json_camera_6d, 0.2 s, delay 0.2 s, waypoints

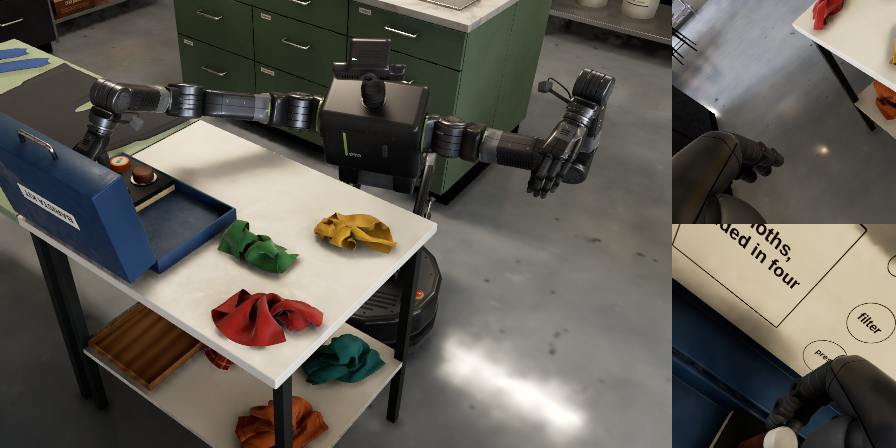R -568 -85 1606, 0 76 65, -58 53 -62, 17, tips 15 29 125, 23 60 126, 6 61 125, -10 43 57, -21 41 52. L 476 -104 1530, -3 79 61, 66 -45 60, 96, tips 15 12 123, 21 -106 124, 4 -106 125, -13 -107 122, -28 -104 102. Base. Camera 1044, 3 -79 -61
{"right": {"position": [-0.568, -0.085, 1.606], "rotation": [0.813, 0.377, -0.444, -0.582, 0.528, -0.618], "gripper": 0.017, "thumb": [0.015, 0.029, 0.125], "index": [0.023, 0.060, 0.126], "middle": [0.006, 0.061, 0.125], "ring": [-0.010, 0.043, 0.057], "little": [-0.021, 0.041, 0.052]}, "left": {"position": [0.476, -0.104, 1.530], "rotation": [-0.751, -0.420, 0.509, 0.660, -0.447, 0.604], "gripper": 0.096, "thumb": [0.015, 0.012, 0.123], "index": [0.021, -0.106, 0.124], "middle": [0.004, -0.106, 0.125], "ring": [-0.013, -0.107, 0.122], "little": [-0.028, -0.104, 0.102]}, "base": [0.000, 0.000, 0.000]}

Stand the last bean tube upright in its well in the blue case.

{"right": {"position": [-0.568, -0.078, 1.612], "rotation": [0.813, 0.377, -0.444, -0.583, 0.528, -0.618], "gripper": 0.002, "thumb": [0.015, 0.037, 0.123], "index": [0.023, 0.055, 0.124], "middle": [0.006, 0.057, 0.124], "ring": [-0.010, 0.042, 0.057], "little": [-0.021, 0.041, 0.051]}, "left": {"position": [0.476, -0.103, 1.530], "rotation": [-0.753, -0.420, 0.506, 0.657, -0.442, 0.611], "gripper": 0.096, "thumb": [0.015, 0.012, 0.123], "index": [0.021, -0.106, 0.124], "middle": [0.004, -0.106, 0.125], "ring": [-0.013, -0.107, 0.122], "little": [-0.028, -0.104, 0.102]}, "base": [0.000, 0.000, 0.000]}
